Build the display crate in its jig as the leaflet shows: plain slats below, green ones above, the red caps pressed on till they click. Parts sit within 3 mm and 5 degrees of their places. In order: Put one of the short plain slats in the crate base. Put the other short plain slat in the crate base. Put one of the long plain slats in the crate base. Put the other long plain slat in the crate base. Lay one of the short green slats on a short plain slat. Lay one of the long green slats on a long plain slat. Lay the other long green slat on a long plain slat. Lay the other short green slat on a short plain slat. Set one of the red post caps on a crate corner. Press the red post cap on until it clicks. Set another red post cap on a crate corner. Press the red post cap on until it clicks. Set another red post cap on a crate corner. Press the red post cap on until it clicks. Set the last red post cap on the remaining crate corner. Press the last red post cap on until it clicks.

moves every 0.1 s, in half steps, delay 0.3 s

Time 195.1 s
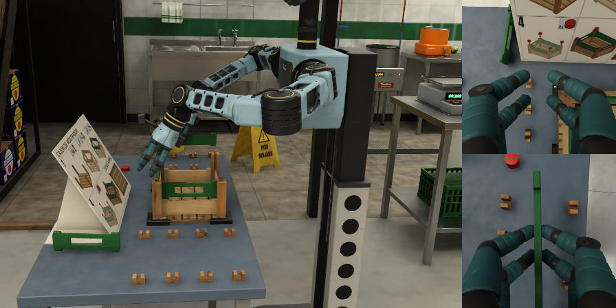C518 R447637739451587488477500597001t519490628i519508628m481508629r481491629e535562782 L444616583450587494489501599021t519518631i519481631m481481631r481518631e530565537

R532402424500448498500
R537420412500448498500
R545444397500448498500
R550466384500448498500
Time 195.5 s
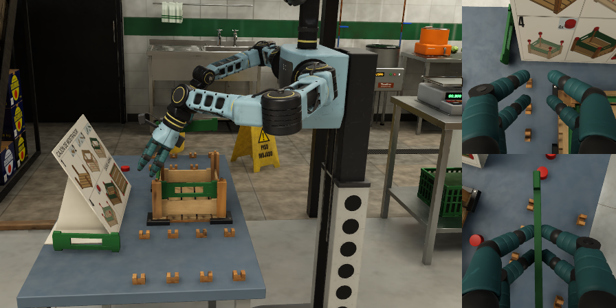C518 R451620729456587477454500589001t519490628i519508628m481508629r481491629e538558783 L444616582450587494489501599021t519518631i519481631m481481631r481518631e530565537

R553482374500448498500
R555492370498448500500e438518486
R556496365498448500500e429518479
R556498365498448500500
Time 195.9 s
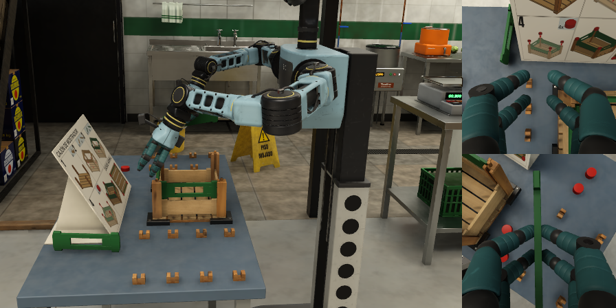C518 R459614712465587466431500572001t519490628i519508628m481508629r481491629e534560782 L444616582450587494489501599021t519518631i519481631m481481631r481518631e530565537

R558498365500448498500
R556498367500448498500
R556498365500448500500
R556498365500448500500
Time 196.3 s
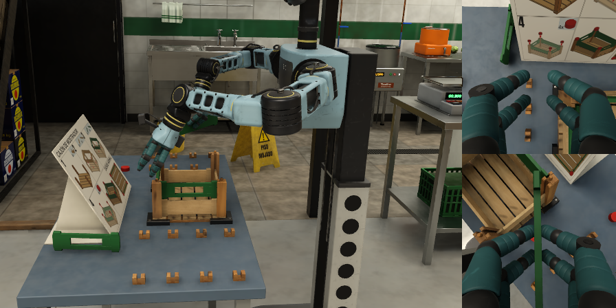C518 R468613690476587457413500549001t519490628i519508628m481508629r481491629e522563778 L444616582450587494489501599021t519518631i519481631m481481631r481518631e530565537

R556498365500450500500
R556498365500450500500e400518406
R556502367498454500500
R558506367498458500500
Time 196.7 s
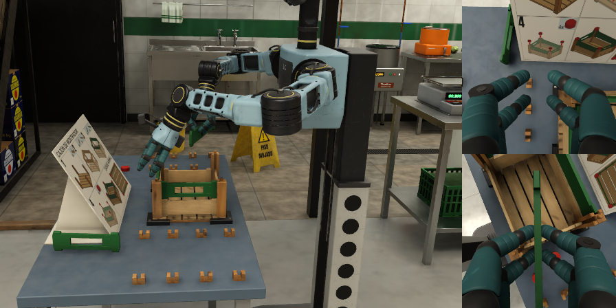C518 R477613668490588453402500522001t519490628i519508628m481508629r481491629e505568767 L444616582450587494489501599021t519518631i519481631m481481631r481518631e530565537

R557514369498466500500
R555522374500474500500
R547534394
R536540422498492500500
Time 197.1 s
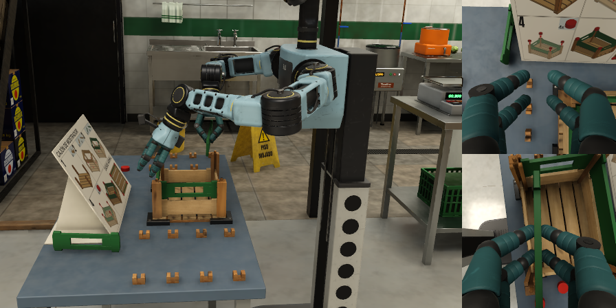C518 R486614646502588452400501498001t519490628i519508628m481508629r481491629e491571749 L444616582450587494489501599021t519518631i519481631m481481631r481518631e530565537

R521532456t500524486i500464470m500463469r500538468
hold
hold
R504502502
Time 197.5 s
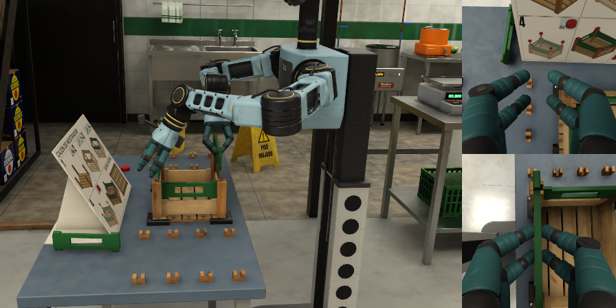C518 R493620631505588452400501491001t519490628i519508628m481508629r481491629e486575734 L444616582450587494489500599021t519518631i519481631m481481631r481518631e531565537

hold
hold
R502506502500502498500
R500516502
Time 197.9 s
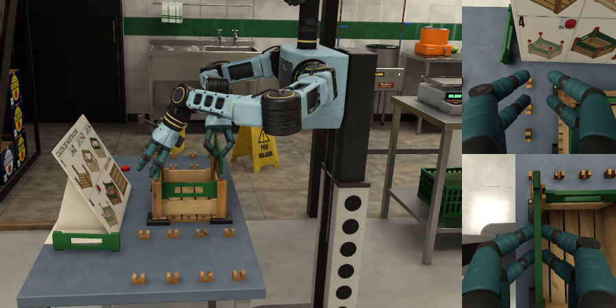C518 R493621630505587452400501491001t519490628i519508628m481508629r481491629e486576733 L444616582450587494489500599021t519518631i519481631m481481631r481518631e531565537

R500524502
R502532502500500498500
R502542502
R502556502
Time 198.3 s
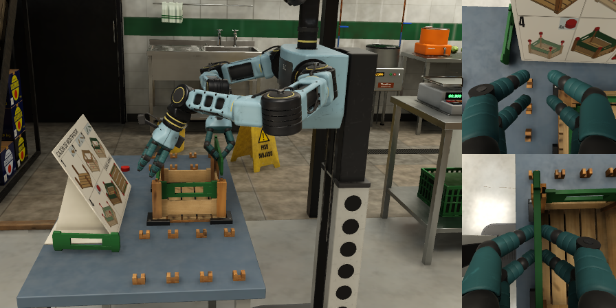C518 R493623630506587452400502491001t519490628i519508628m481508629r481491629e486577733 L444616582450587494489500599021t519518631i519481631m481481631r481518631e531565537

R502566504
R502568502
R502556504
R502538502
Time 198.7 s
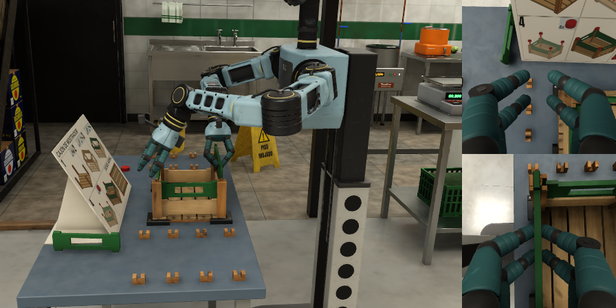C518 R493631630506587452400503491001t519490628i519508628m481508629r481491629e487581733 L444616582450587494489500599021t519518631i519481631m481481631r481518631e531565537

R502520504
R502510502t500518491i500470480m500470479r500531478
Rt500506497i500489494m500489494r500512494
Rt500499500i500501500m500501500r500499500
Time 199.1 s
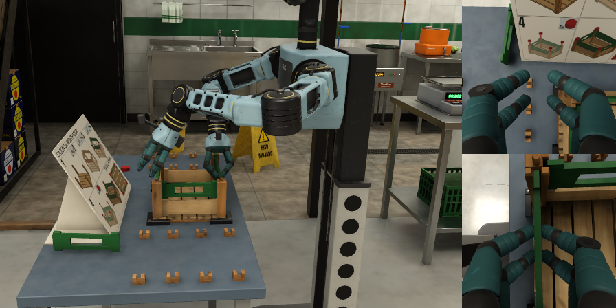C518 R493639630506587451400502491001t519490628i519508628m481508629r481491629e489584733 L444616582450587494489500599021t519518631i519481631m481481631r481518631e531565537

Rt500497500i500503500m500503500r500497500
Rt500497500i500503500m500503500r500497500
hold
R502498502
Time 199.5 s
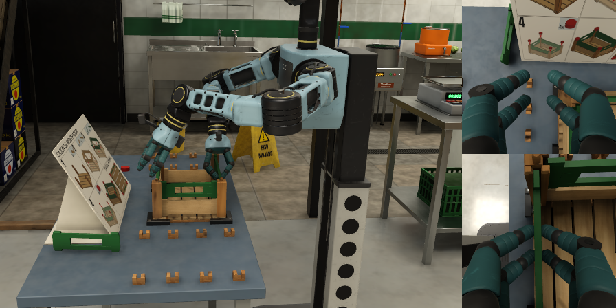C518 R493639631506587451400502491005t519488629i519510629m481511629r481489629e489584733 L444616582450587494489500599021t519518631i519481631m481481631r481518631e531565537

Rt500499501i500503501m500503501r500497501
Rt500497501i500505501m500504501r500496501
Rt500496502i500506502m500505502r500495502
hold
Rm500503501
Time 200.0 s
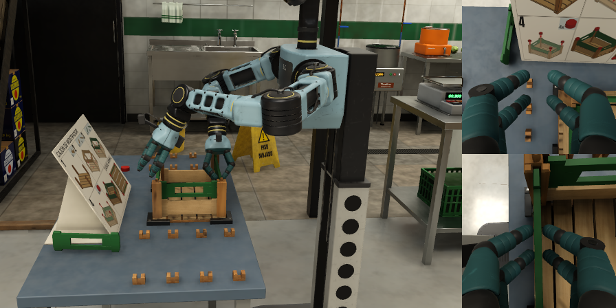C518 R493640630506587452400502491011t519486629i519513629m481514630r481486630e489584733 L444616582450587494489500599021t519518631i519481631m481481631r481518631e531565537

Ri500502501
Rt500499500r500499500
Rm500501500r500499500
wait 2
R502500504
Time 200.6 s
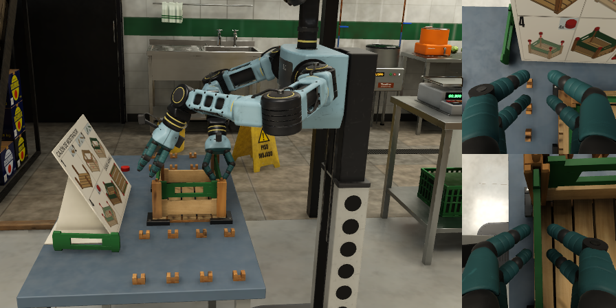C518 R493640630506587452400502491020t519482631i519518631m481518631r481482631e489584733 L444616582450587494489500599021t519518631i519481631m481481631r481518631e531565537

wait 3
R502486502 L495504494500502500500i500501500
R500470502 L486512485500502498500t500494498i500510497m500510497r500490497
R499444506500502500500 L472528467500504496500t500498500i500503500m500503500r500498500
R493424511500504500500 L457542450501506494500t500492497i500513495m500514495r500486495
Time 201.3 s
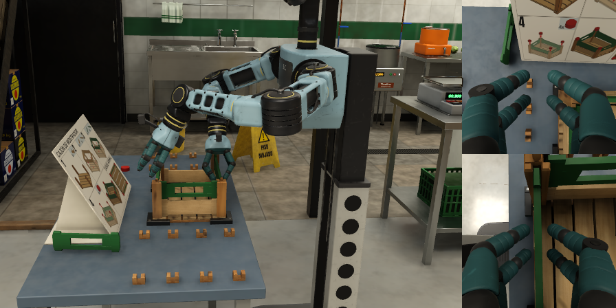C518 R493639631506587452400502491020t519482631i519518631m481518631r481482631e489584734 L444616582450587494489500599020t519518631i519481631m481481631r481518631e531565537

R477416527500508500500 L445554435501508492500t500502501i500498501m500498501r500502501
R456418543500514500500 L436560428501508490500t500494498i500510496m500510496r500489496
R434430561500522500500 L434564425501510490500t500504503i500494503m500494503r500506503
R418440577500528502500 L432564423501510490500t500502501
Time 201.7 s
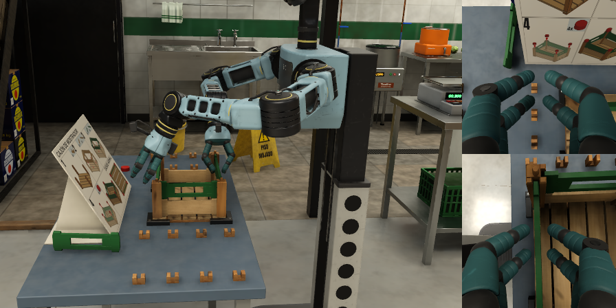C518 R492629632505587451400502493020t519482631i519518631m481518631r481482631e488579736 L438622575453588496492500600006t519512629i519490628m481490628r481509629e529566538

R409448588500532502500 L434562425499510492500t500504502r500508503
R405452592500534502500 L440558430499508492500
R403452593500534502500 L454546445
R401452593500534502500 L468532461500504496500
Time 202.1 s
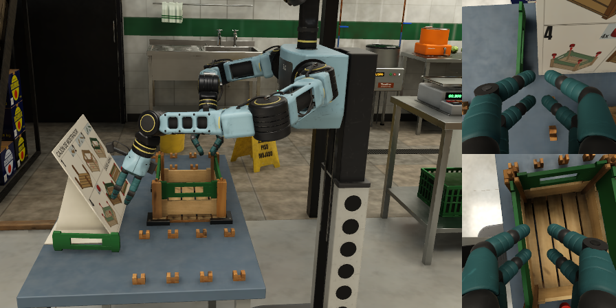C518 R479618643498587451400502507020t519482631i519518631m481518631r481482631e490573746 L427633562460591499497499600013t519515631i519486631m481486631r481514631e522570542

R401452593500534502500 L484516478
R401452593500534502500 L493506491
R401452593500536502500
R403454591500536502500e517470524
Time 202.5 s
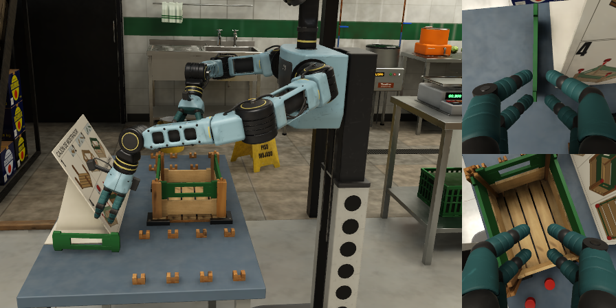C518 R462611658488587452404501526020t519482631i519518631m481518631r481482631e495569756 L421640554463593501500499600015t519516631i519484631m481485631r481516631e516573548

R405454588500534502500e512476517
R410456584500532502500e509480513
R427464568500526502500e502486504
R449474550500518502500
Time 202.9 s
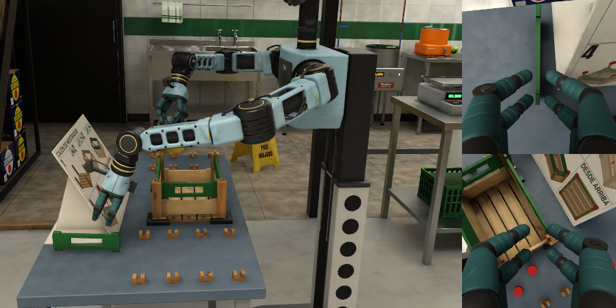C518 R445603672478587455410501545020t519482631i519518631m481518631r481482631e499565761 L420640554463593501500500600015t519516631i519484631m481485631r481516631e516573548

R471484527500512502500
R487492513
hold
hold
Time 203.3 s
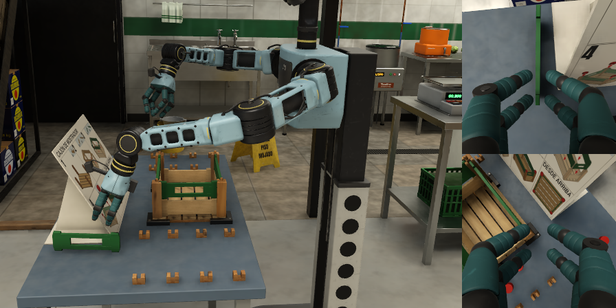C518 R435598681473587458416500555020t519482631i519518631m481518631r481482631e499563762 L420640554462593500500500600015t519516631i519484631m481485631r481516631e516573548

hold
L504516500
L504536498
L506560497
L504572500t500498500i500501500m500501500r500499500
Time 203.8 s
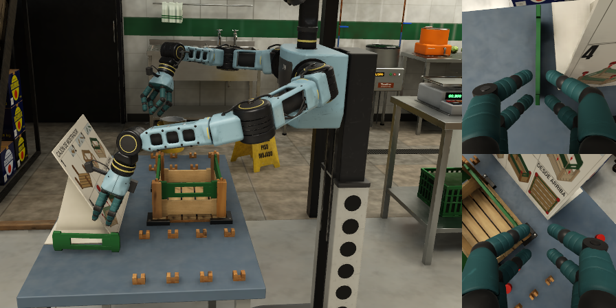C518 R434598682472587459417500556020t519482631i519518631m481518631r481482631e499562762 L420640554462593500500500600015t519516631i519484631m481485631r481516631e516573548

L504568502t500493497i500510496m500510496r500490496
L504554502t500497500i500503500m500503500r500497500
L504532502t500492497i500512495m500513495r500487495
Lt500487494i500520490m500520489r500480489
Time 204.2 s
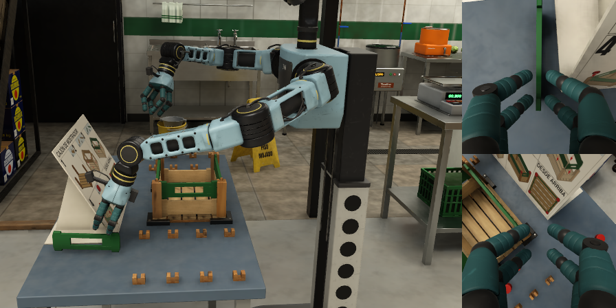C518 R434598682472587459417500556020t519482631i519518631m481518631r481482631e499562762 L420650554463593501500500600014t519515631i519485631m481485631r481515631e515577551

Lt500489495i500517492m500517492r500483492
Lt500489494i500518490m500519490r500481490
Lt500481489i500529480m500530480r500470480
Lt500476484i500536472m500537471r500464472
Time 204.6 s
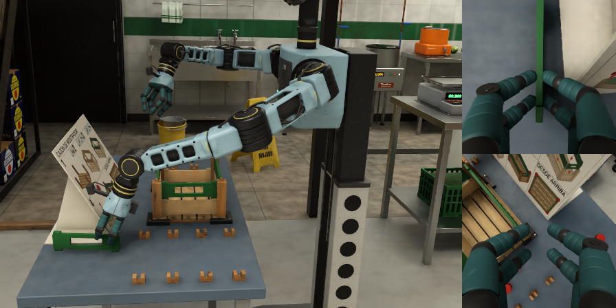C518 R434598682472587459417500556020t519482631i519518631m481518631r481482631e499562762 L420655554462593500500500600003t519510629i519491629m481491629r481509629e514579553

L502490500t500475484i500537471m500537470r500463470
L504476500m500538470r500463470
L502446500i500537470
L504422502
R504498502 L502404500
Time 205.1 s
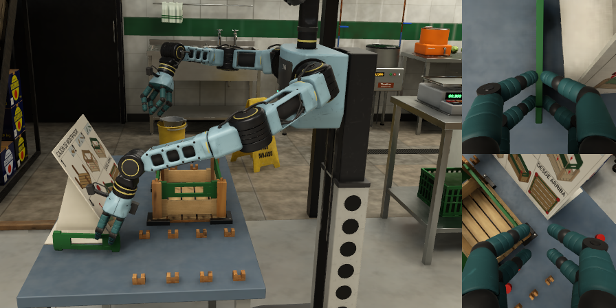C518 R434598682472587459417500556020t519482631i519518631m481518631r481482631e499563762 L420654554463593500500500600001t519509628i519492629m481491629r481509629e514579552

L504402502
L502416502
L502438502
L502462502500500500500
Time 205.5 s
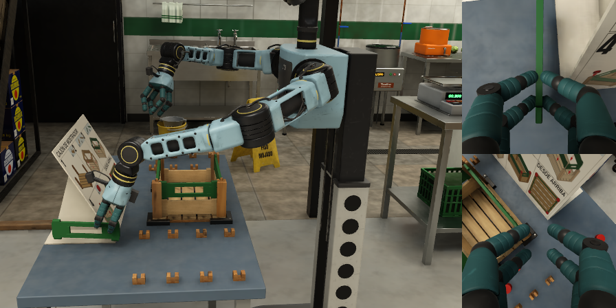C518 R434598682472587459417500556020t519482631i519518631m481518631r481482631e500562762 L420643554462593500500500600001t519509628i519492629m481492629r481509629e516573548

hold
L502492500
hold
hold
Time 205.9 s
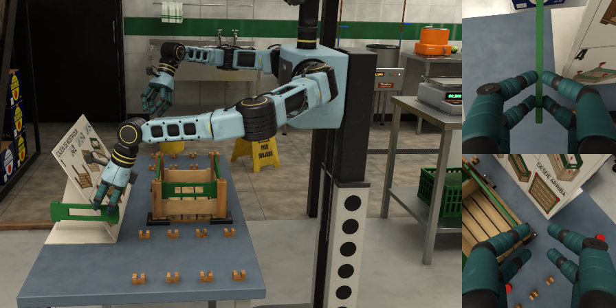C518 R434598682472587459417500556020t519482631i519518631m481518631r481482631e500562762 L421633554462593500500500600001t519509628i519492629m481492629r481509629e517570547

hold
B500500501
hold
B500499501
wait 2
